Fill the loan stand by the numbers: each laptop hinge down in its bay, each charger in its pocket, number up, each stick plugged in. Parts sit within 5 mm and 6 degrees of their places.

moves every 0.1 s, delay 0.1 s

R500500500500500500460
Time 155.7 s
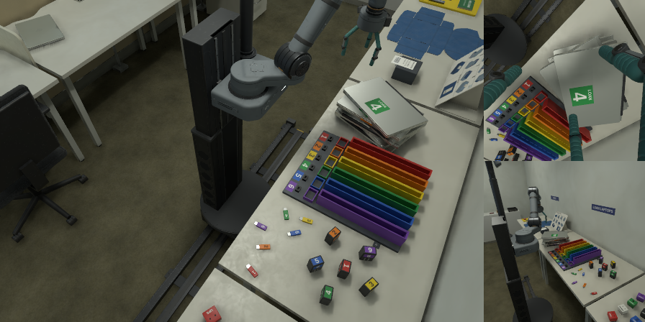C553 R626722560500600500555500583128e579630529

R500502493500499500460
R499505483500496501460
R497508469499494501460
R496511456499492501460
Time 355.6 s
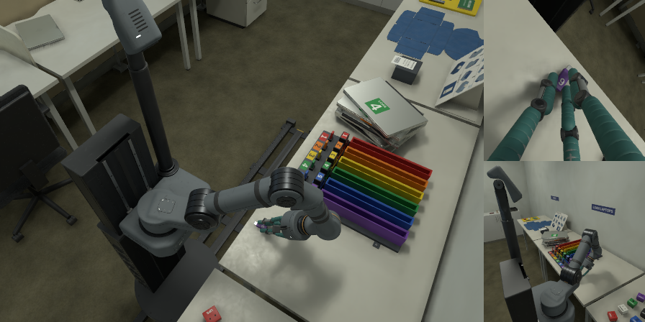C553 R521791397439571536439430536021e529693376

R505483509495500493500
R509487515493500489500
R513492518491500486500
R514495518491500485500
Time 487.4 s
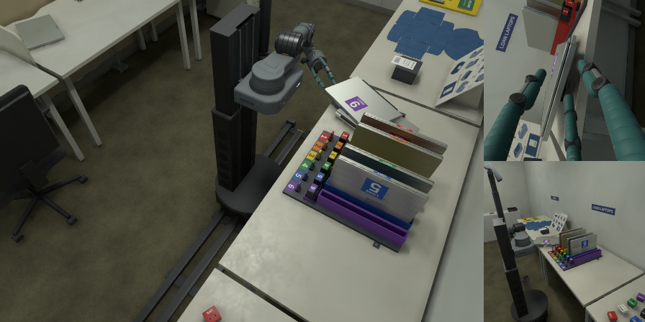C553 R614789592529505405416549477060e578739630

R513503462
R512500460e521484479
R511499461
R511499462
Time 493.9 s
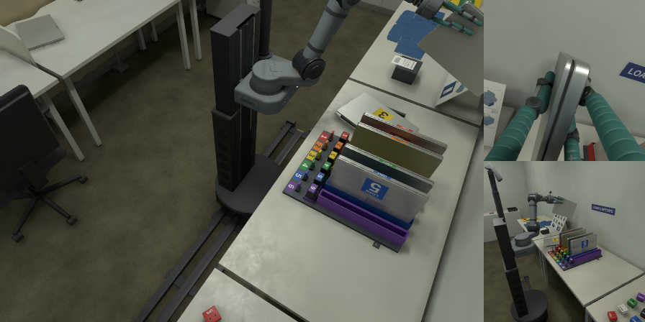C553 R705668527582522447489415448030e590646544

B500490500
B499482500
B499475500
B500468500
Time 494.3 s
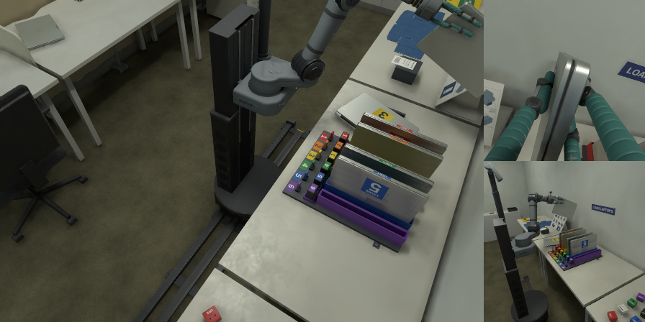C553 R702669523582522447489415448030e586646538

B500462499
R498496499498500497500 B500456499
B500450500
R497494499 B499445500
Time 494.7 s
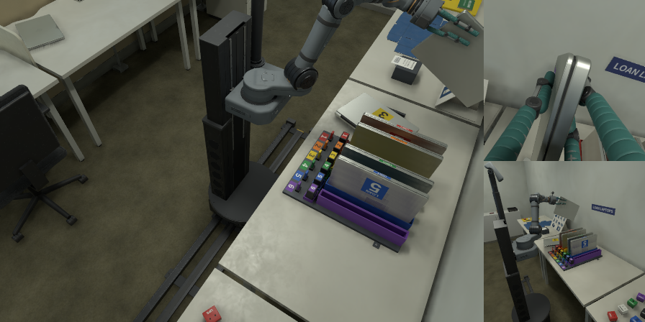C553 R692669505582521446488415449030e576646522

R497495499499499497500 B499441499
B500437499
B500434500
B499432500
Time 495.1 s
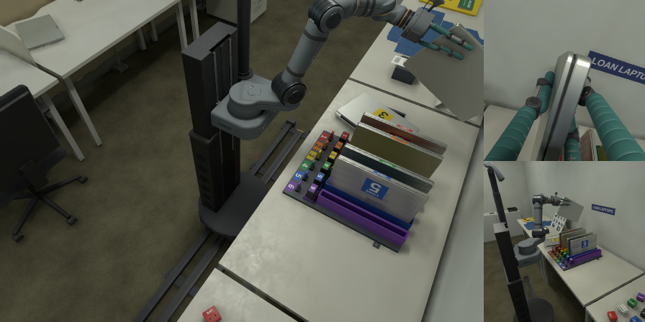C553 R676669482582520447488415448030e561646498

R498495501 B499430499
B500429499
B500428499
B500429499
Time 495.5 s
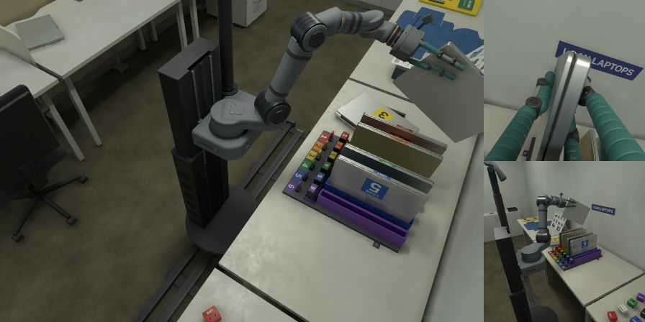C553 R662669459582520447488415448030e544646472

B500430500
B500431500
B500435499
B499438499
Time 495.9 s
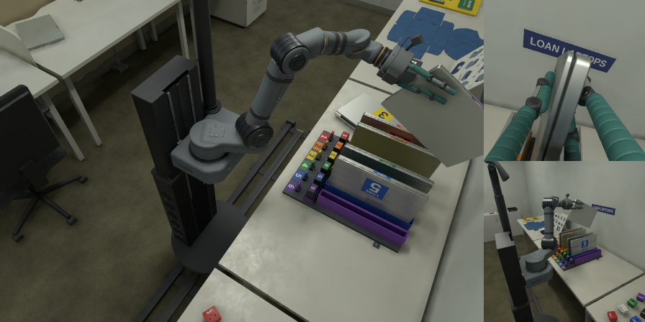C553 R643668429582520447488415448030e528646447

B500442500
B501447500
B500451500
B499457499
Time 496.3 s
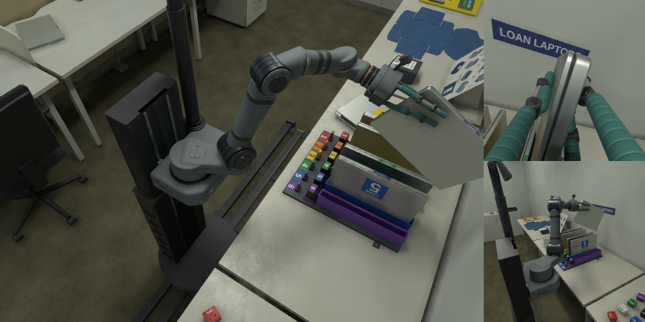C553 R631669411582521447488415448030e515646427

B500463499
B501470500
B500476500
B499483500
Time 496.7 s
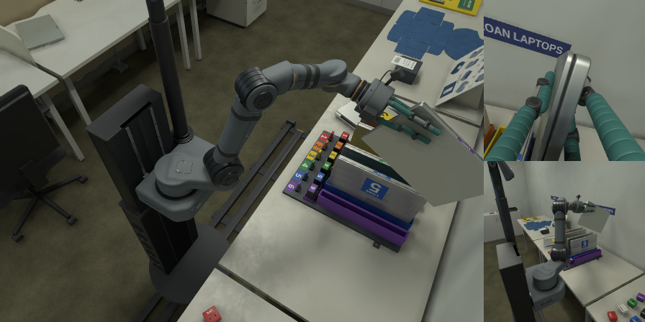C553 R623669398582521447488415448030e507646415

B500491500
hold
hold
hold
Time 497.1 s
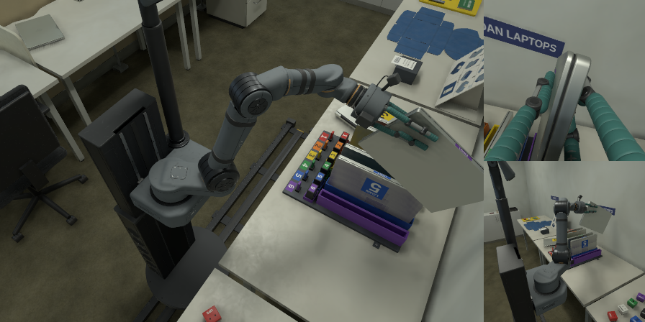C553 R622669396582520447488415448030e506646413

hold
hold
hold
hold
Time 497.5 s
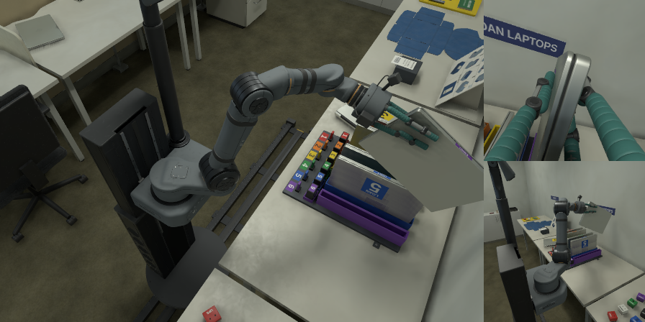C553 R621668396582520447488415448030e506646413

hold
hold
R493504501
R489515502
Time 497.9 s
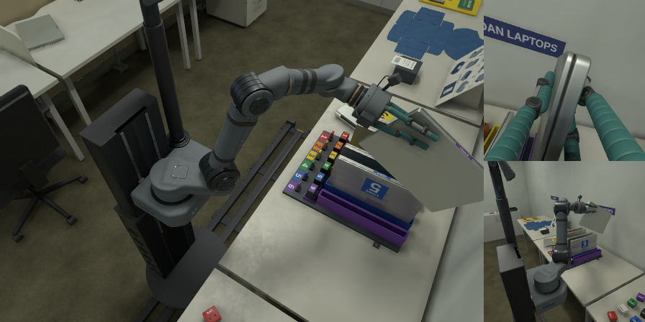C553 R621669396582520447487415449030e505646413

R491530502
R496538501
R499546500
R499547500
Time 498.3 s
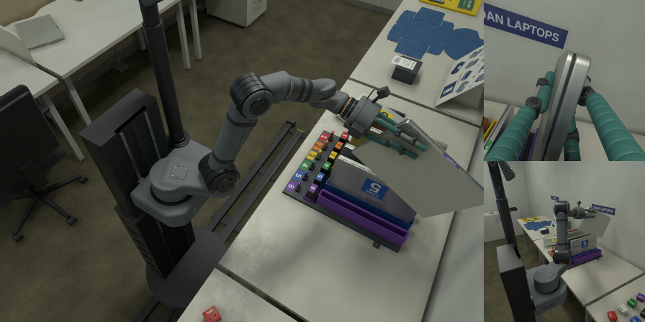C553 R619684396583519447486415449030e509647414

R498546501
R498543501
R498534501
R498522500
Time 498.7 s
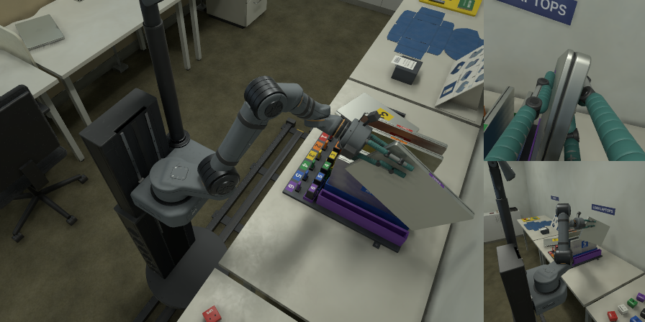C553 R619708396582519447487415449030e518653417

R498507500
R497498500
hold
hold
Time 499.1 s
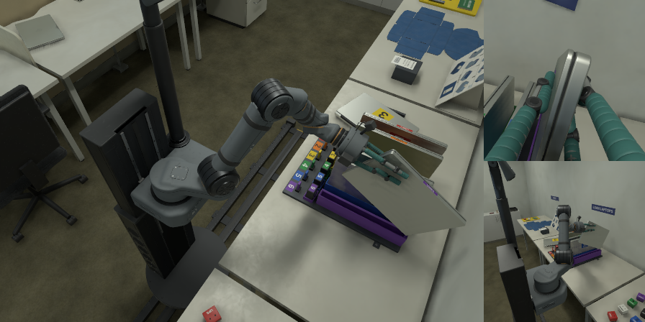C553 R619711396582520447488415449030e519654418

R505502495499500497500
R510508491
R506513493
R497513500
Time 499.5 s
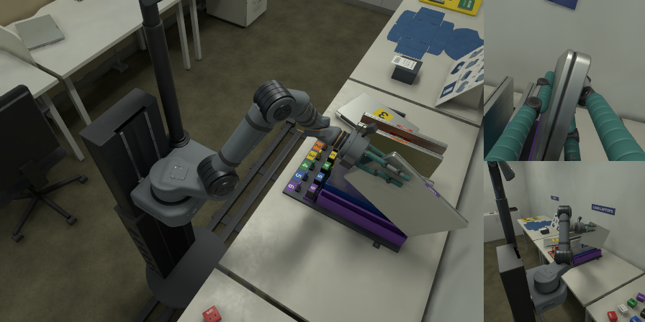C553 R622714394582519447486415449030e524658417

R485512509
R479513514501500501500
R478513515
R478513514
